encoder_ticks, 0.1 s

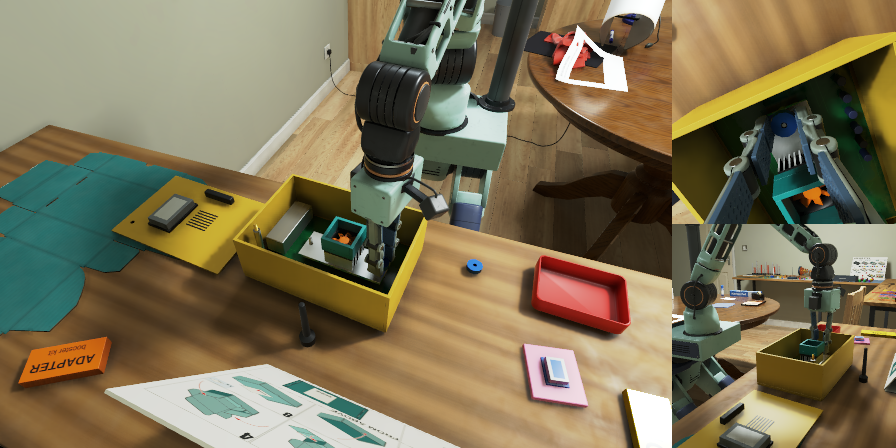R joints -16 24 -23 103 11 54 94, 504 -20 61, 0 0 -100, 96 -28 0, 25. Torso joints 228. Base. Camera 905 56 545, -66 -25 -71, -32 95 -4
1868,2326,1788,3224,2179,2667,3122,25,228,0,0,2048

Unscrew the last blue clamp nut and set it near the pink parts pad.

1926,2318,1861,3223,2141,2665,2806,0,228,0,0,2048
